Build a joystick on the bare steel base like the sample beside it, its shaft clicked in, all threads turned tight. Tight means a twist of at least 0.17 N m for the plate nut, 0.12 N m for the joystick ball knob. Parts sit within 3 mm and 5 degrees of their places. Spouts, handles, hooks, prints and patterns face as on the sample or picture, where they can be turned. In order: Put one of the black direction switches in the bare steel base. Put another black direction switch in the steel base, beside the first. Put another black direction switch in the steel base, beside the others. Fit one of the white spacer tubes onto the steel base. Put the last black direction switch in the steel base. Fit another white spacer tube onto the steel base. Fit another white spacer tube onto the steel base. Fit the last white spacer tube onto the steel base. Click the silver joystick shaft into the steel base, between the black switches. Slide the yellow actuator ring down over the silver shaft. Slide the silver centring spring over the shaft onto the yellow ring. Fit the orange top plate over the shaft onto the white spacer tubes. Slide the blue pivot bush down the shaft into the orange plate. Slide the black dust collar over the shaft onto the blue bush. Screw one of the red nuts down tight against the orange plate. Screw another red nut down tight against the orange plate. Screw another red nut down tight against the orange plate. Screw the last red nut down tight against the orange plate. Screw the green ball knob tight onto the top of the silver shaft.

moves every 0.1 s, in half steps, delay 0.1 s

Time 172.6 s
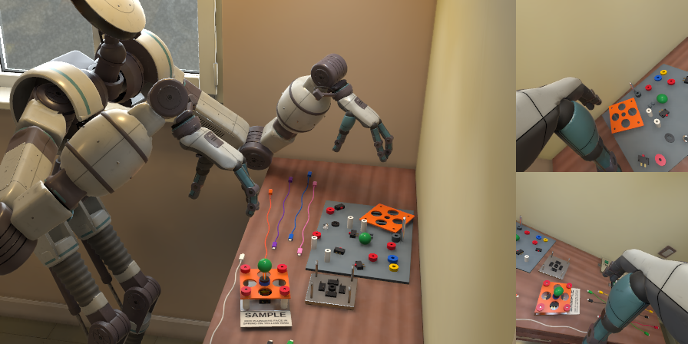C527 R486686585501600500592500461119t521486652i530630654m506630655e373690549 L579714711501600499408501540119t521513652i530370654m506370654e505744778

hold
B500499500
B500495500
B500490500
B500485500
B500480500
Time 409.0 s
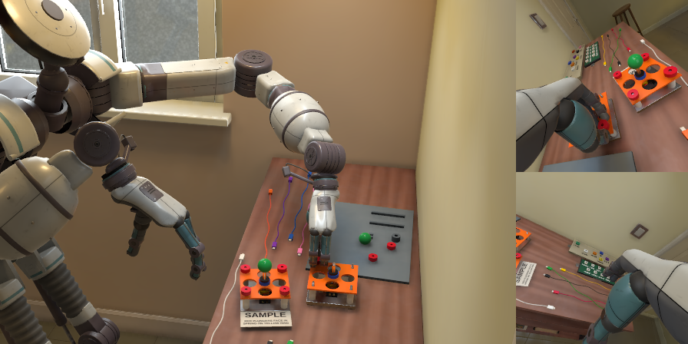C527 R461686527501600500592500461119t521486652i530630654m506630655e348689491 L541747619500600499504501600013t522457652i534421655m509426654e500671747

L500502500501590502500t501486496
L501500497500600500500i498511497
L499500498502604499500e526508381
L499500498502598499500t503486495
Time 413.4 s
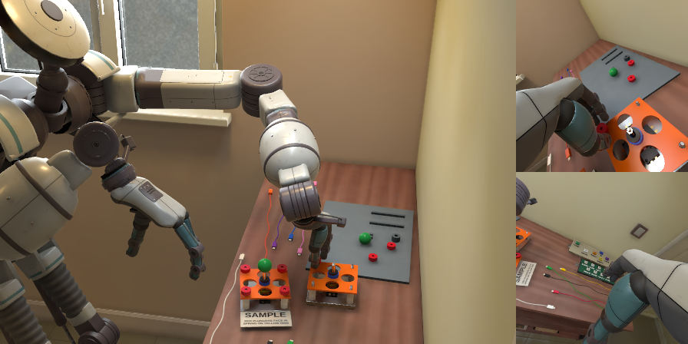C527 R461686527501600500592500461119t521486652i530630654m506630655e348690491 L541747618500600501469501405024t521464652i533421654m509419654e507664698

Lt501486497i499507498m500505498
Lt500500501i500498500m500500501
L498500501500504500500t500503501i501499501m500500501e500490500
L496500499500514500500i501500501m500498501e498468501
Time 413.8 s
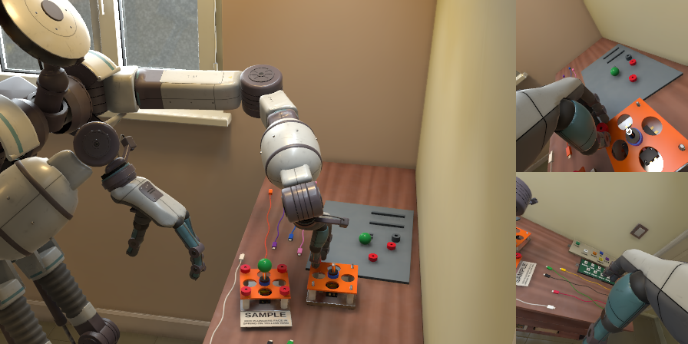C527 R461686527501600500592500461119t521486652i530630654m506630655e348690491 L541747618499600501471501404017t522461653i533425653m509422653e507664697

L490500497500530500500t500502500m500499500e498454505
L490498495500554500500t501491498i499502499m500503499e498454524
L493500498500576500500t502476493i498507497m499511496e498462549
L496498501498598501500t504465487i497515494m499517493
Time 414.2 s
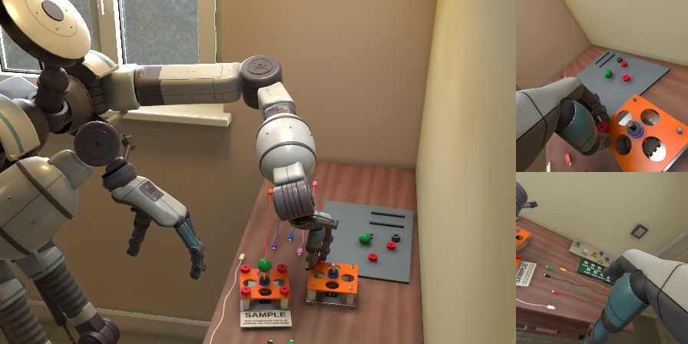C527 R461686527500600500592500461119t521486652i530630654m506630655e348690491 L540747618499600501452501412021t522464653i534423654m509421654e507657699

L497500503498612501500t504467486i497519493m499516493
L498498505498618501500
L500498506498620501500t504470488i498518494e485490626
L502498506498620501500t503472488m499513494
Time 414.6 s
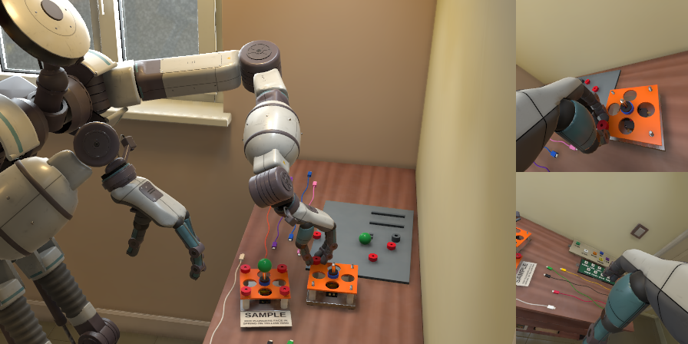C527 R461686527501600500592500461119t521486652i530630654m506630655e348689491 L539747618500600501406500467013t522457652i533423654m509425653e506652716

L502498506496616501500t503473489i498516494m499511495e474494619
L502498506496604501500t503476491i497514495m500510496
L501498504496592501500t504478492m500509496
L503500503497580503500t504480493i497512496m500508497e484492546
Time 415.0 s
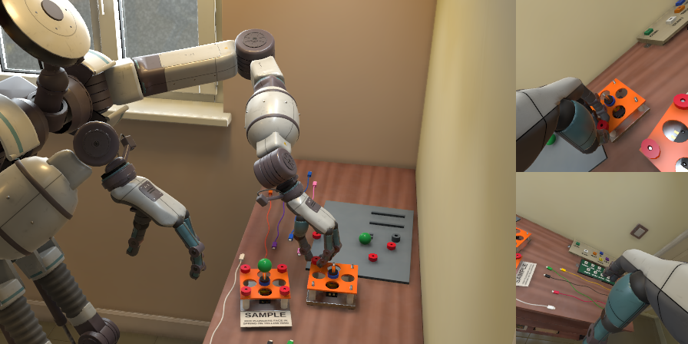C527 R461685527501600500592499461119t521486652i530630654m506630655e348689491 L539747619501600501410500544012t520457652i535424654m508425653e502650738

L503498501499566503500t504481494
L503498501499556503500t504482494m500508497
L501500502499550503500m500507497e497488503
L501500502499548503500t503483494i497512496
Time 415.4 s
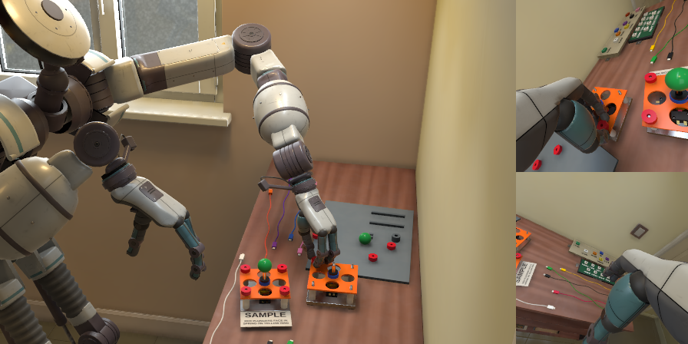C527 R461686527501600500592500461119t521486652i530630654m506630655e348689491 L539747619500600500442500581012t521457652i534423654m508425653e499648744

L501500502498548501500e501530510
L503500501498550501500t503482494e503568520
L501500502499550503500e504590518
L501500502501552502500e505594507
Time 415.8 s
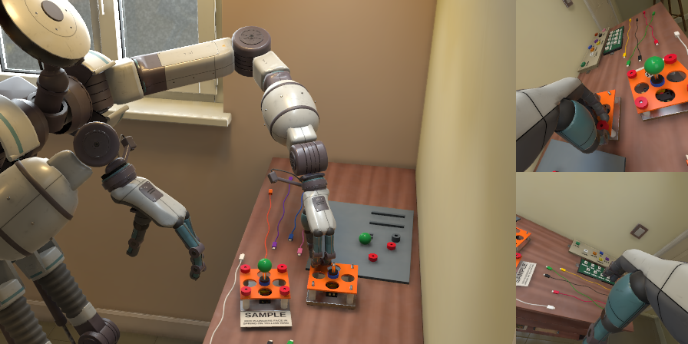C527 R461686527501600500592500461119t521486652i530630654m506630655e348690491 L540747619500600499472501596013t521457652i534423654m508425653e499653746

L500502500500552500500e505590496
L500502500500562500500e508596480
L500500500501574502500e511592458
L502502499501584502500
